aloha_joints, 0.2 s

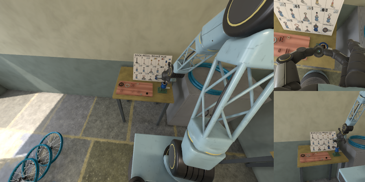R joints 6 19 7 133 -2 -9 88, 682 10 214, 60 4 -80, 7 -100 0, 26, tips 0 -27 158, 30 95 176, 0 22 161, -30 94 176. Torso joints 554. Camera 13 209 867, 61 5 -79, 8 -100 0
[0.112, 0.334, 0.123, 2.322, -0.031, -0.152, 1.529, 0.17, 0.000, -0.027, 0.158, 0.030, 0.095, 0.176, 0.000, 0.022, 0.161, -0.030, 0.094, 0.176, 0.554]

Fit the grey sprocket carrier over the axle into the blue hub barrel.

[0.120, 0.367, 0.123, 2.332, -0.032, -0.194, 1.524, 0.07, 0.000, -0.021, 0.155, 0.030, 0.095, 0.176, 0.000, 0.012, 0.156, -0.030, 0.094, 0.176, 0.554]
